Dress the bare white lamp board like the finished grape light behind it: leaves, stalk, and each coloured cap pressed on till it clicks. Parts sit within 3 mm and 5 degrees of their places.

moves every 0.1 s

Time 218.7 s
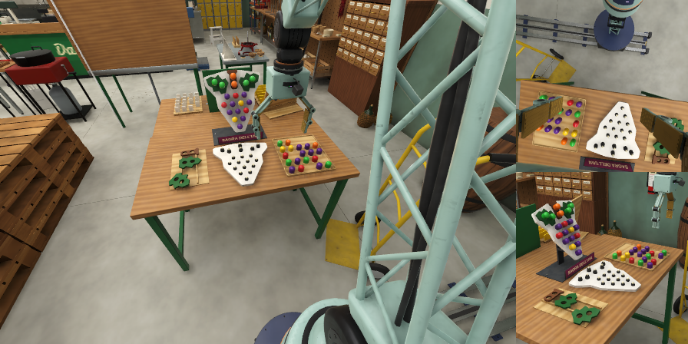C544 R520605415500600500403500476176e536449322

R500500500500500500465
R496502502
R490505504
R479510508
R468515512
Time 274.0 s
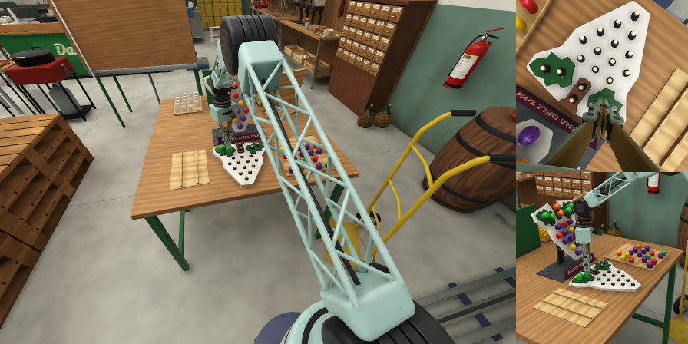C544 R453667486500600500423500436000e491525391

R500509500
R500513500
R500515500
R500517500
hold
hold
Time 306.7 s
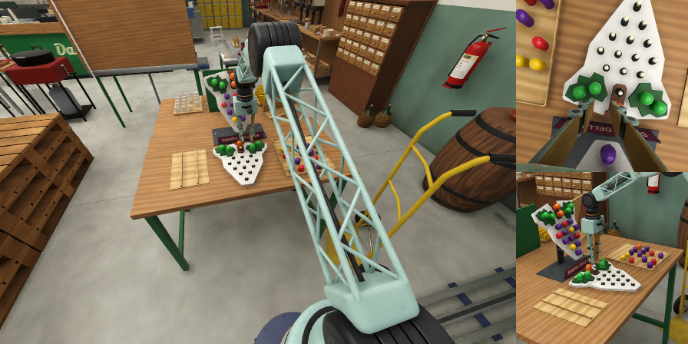C544 R483665501500600500403500476040e507529398

R555499501
R557499502
R556499502
R555500501
R556500501
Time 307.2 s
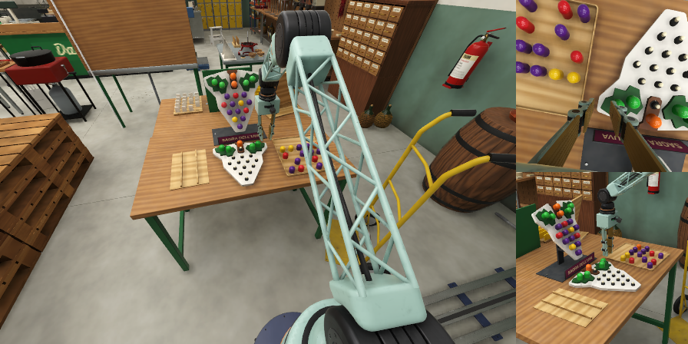C544 R509665502500600500403500476040e525524399

R557500501
R556500502
R556500502
R556500501
R556500501
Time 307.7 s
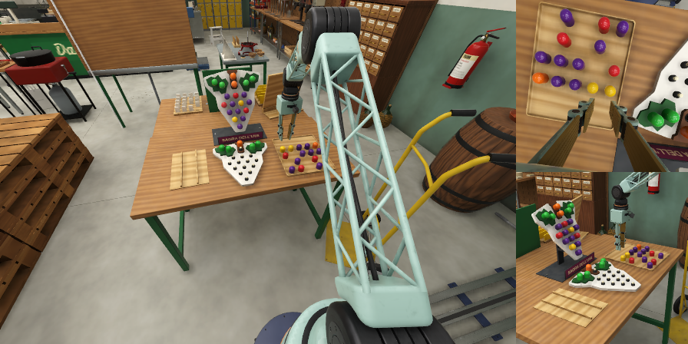C544 R541665502500600500403499476040e542522400

R555500501
R555500501
R556501501
R557501502
R555502502
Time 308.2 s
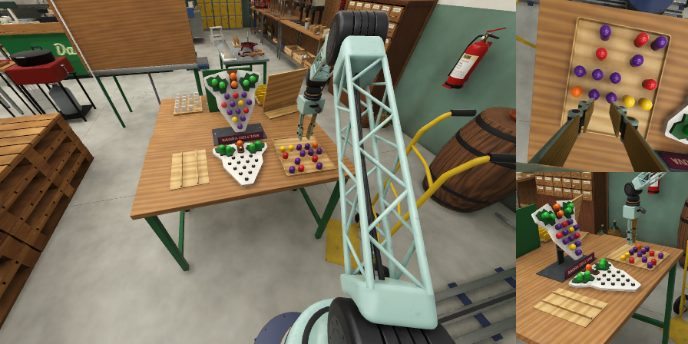C544 R568665503500600500403500476040e559524400

R550503501
R545505501
R534508501
R521509501
R510509501
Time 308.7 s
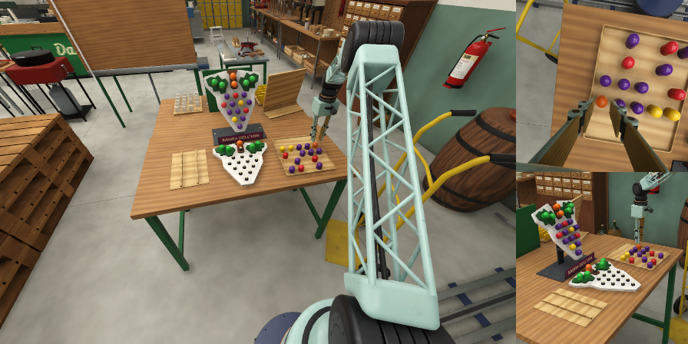C544 R588669504499600500403499476040e571529401

R503508500
R500507500
R499504500
hold
hold
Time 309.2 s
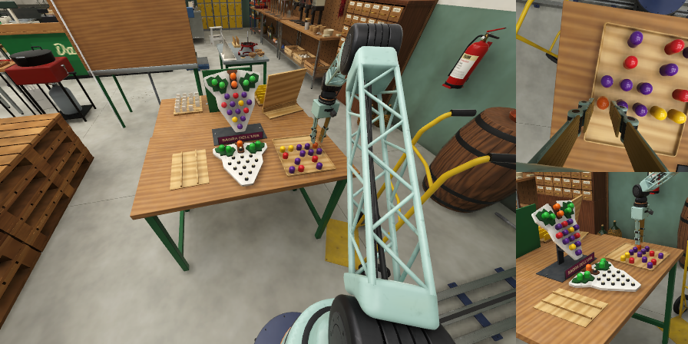C544 R589671504500600500403500476040e571530402

hold
R499506500
R498512500
R498516500
R499514500
R500509500
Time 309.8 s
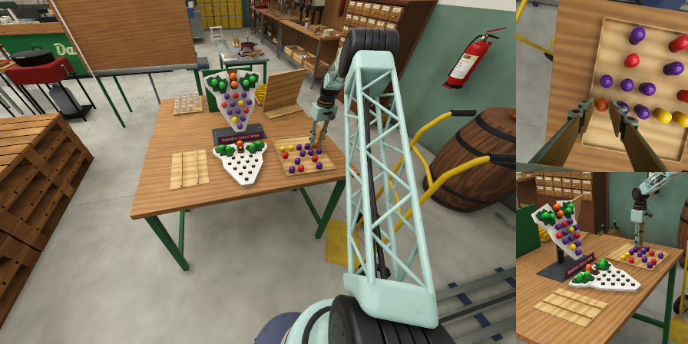C544 R588677504500600500403500476040e571533403

R500504500
hold
R500500500501500500460
hold
hold
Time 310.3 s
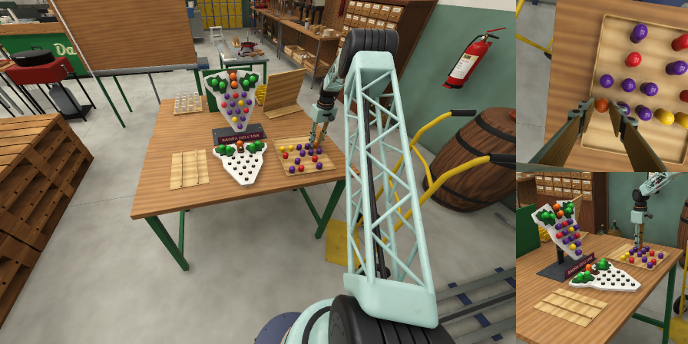C544 R588678504501600500403501476039e571533403

hold
hold
hold
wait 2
R500489500
R499478500
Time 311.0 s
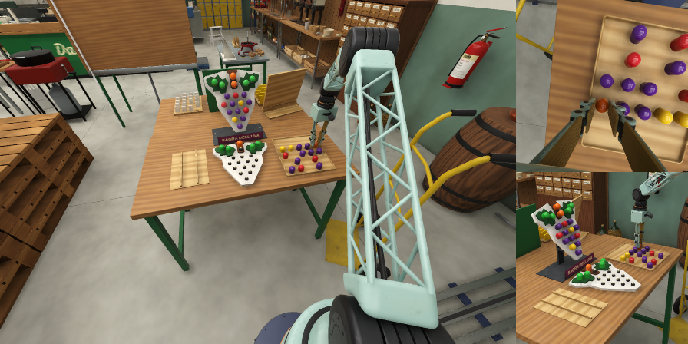C544 R588675504501600501403501476033e571532402

R493469499
R484471498
R470473497
R459475495499500500500
R450483494
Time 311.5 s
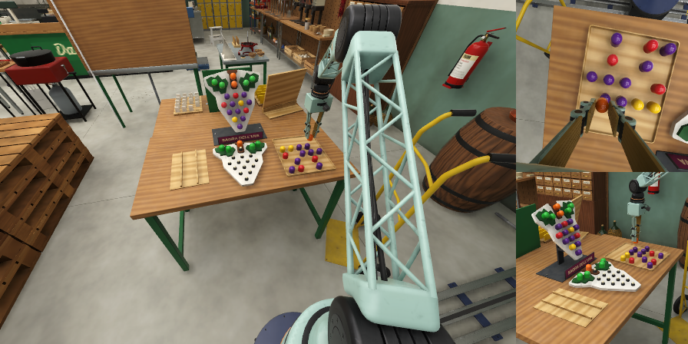C544 R574661502501600501403501476033e564521398

R447489493
R445495494
R445499494
R446501494
R446500494
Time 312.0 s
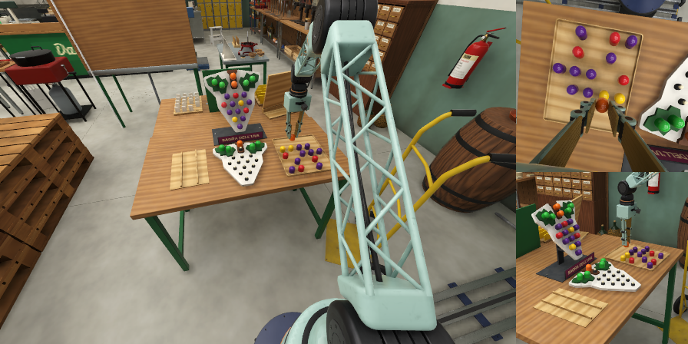C544 R549659499501600501403501476033e547515396

R445499494
R445500494
R445501493
R446500493
R445499494
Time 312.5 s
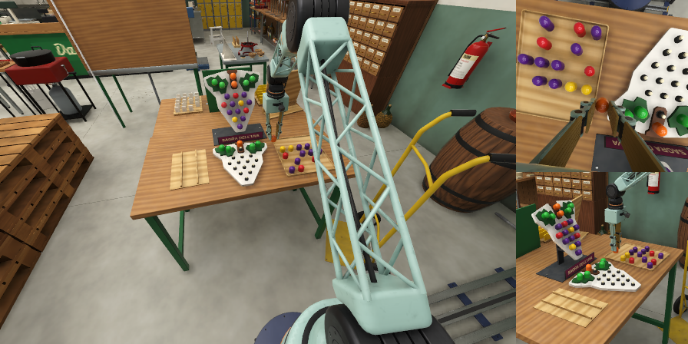C544 R520659495501600501403501476033e530514394

R445500494
R445500494
R446500493
R445501493
R446502494
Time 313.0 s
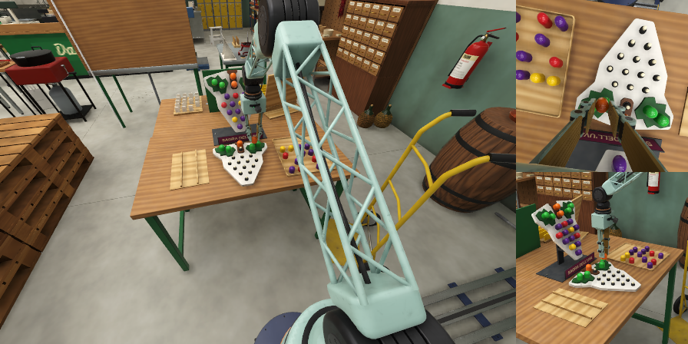C544 R489659492501600500403501476033e514515392

R450502495
R457502495
R468504496
R479506498
R490507499
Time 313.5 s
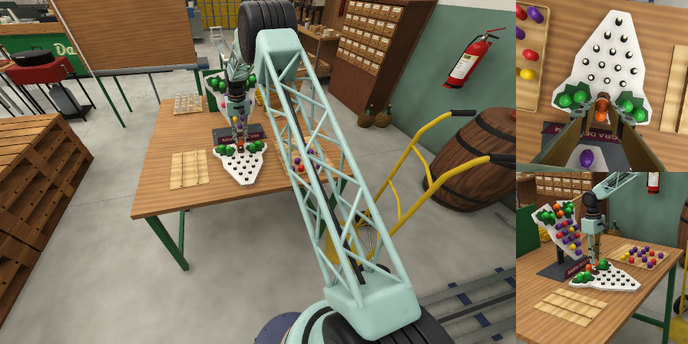C544 R471661490501600500403501476033e502519391

R497508500
R501507500
R501504500
hold
hold
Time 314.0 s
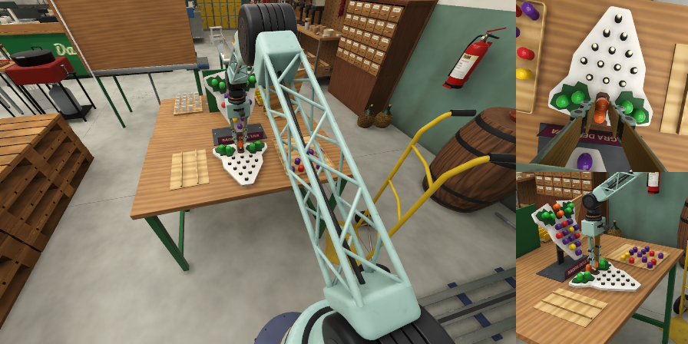C544 R471664489500600500403500476033e502520392

R500508500
R500515500
R500520500
R500517500
R500511500
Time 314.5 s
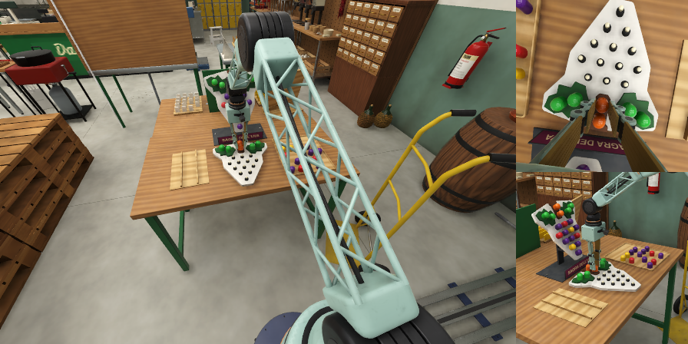C544 R471671489500600500403500476033e501524394

R500505500500500500510
R500501500500500500506
hold
hold
hold
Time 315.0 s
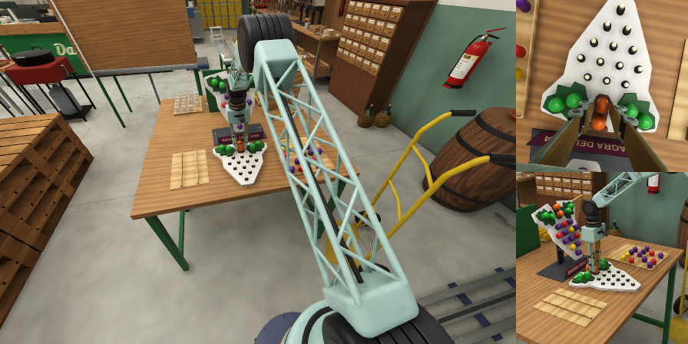C544 R471672490500600500403500476039e501525394

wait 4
R500492500
R500486499
R500486499
R500494500
hold
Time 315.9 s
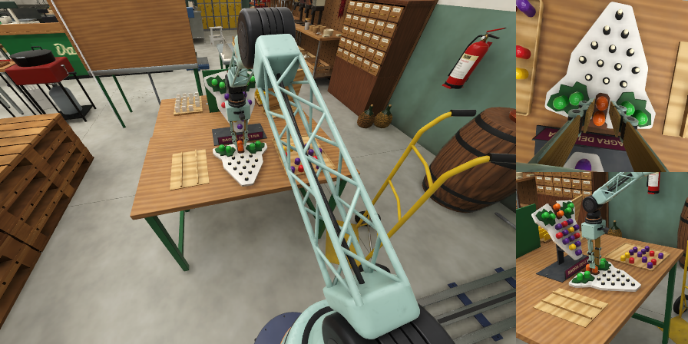C544 R471667489500600500403500476039e502522393

R501500500
hold
R500500500500500500461
hold
hold
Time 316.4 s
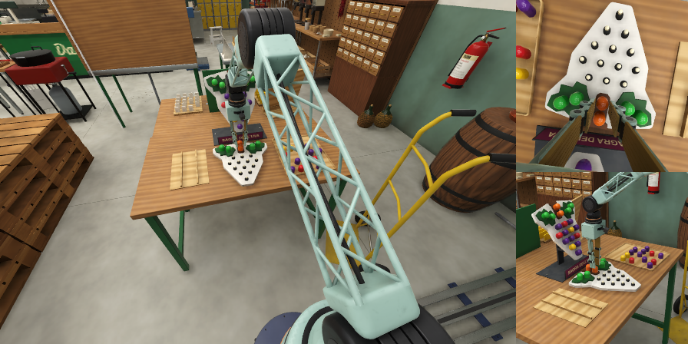C544 R471667489500600500403500476029e502522393

hold
hold
hold
R500501500
R500506500
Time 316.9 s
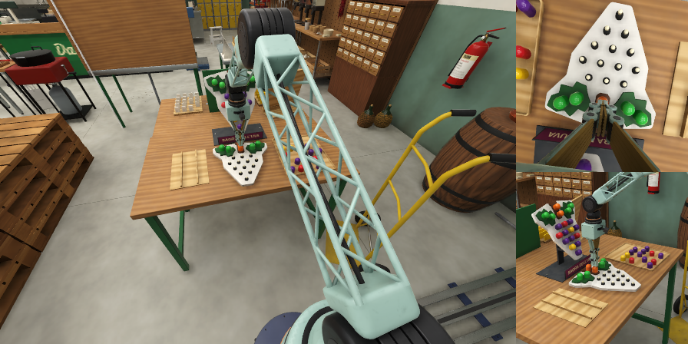C544 R471667489500600500403500476000e502522393

R500511500
R500514500
R500516500
R500517500
hold
hold
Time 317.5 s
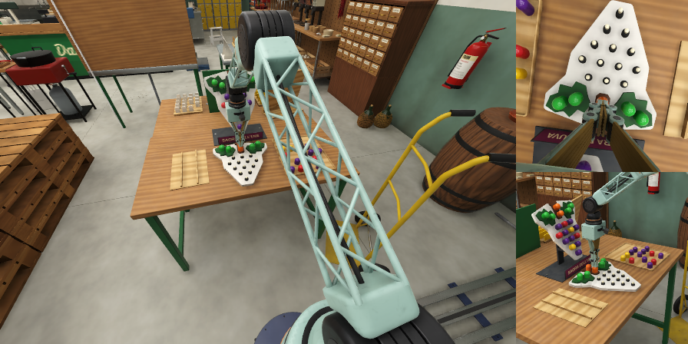C544 R470669490500600500403500476000e501523394

R500504500
R501492499500500500534
R507489496
R515490492
R526498485
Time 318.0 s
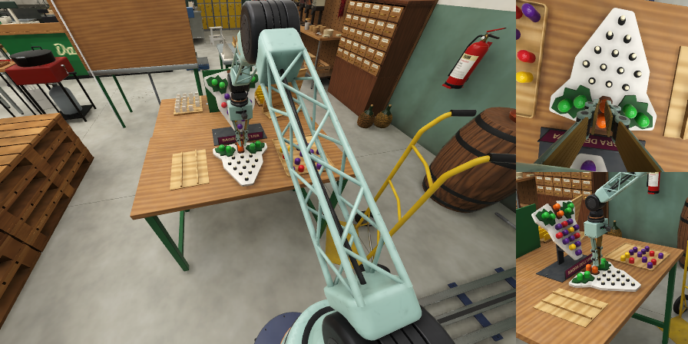C544 R475666487500600501403500476022e504519391

R535499480
R544497475
R548498473
R548499472
R548500472
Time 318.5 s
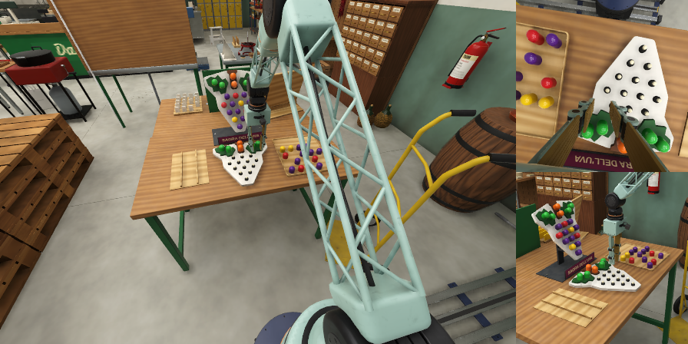C544 R498665474499600502403499476040e516505386

R549500473
R549499473
R549499472
R548500472
R549501472
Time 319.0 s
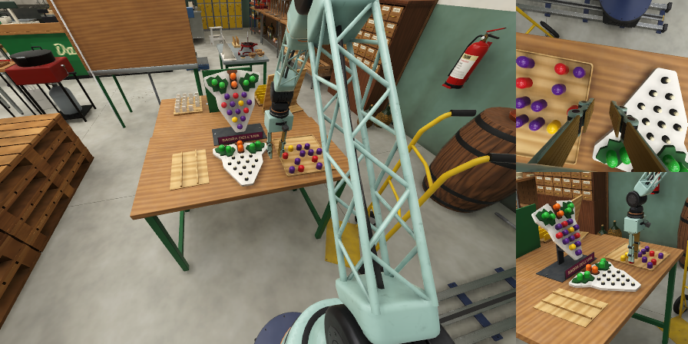C544 R523665460499600502403499476040e531494380

R548502473
R545504475
R539505478
R529507484
R518508489
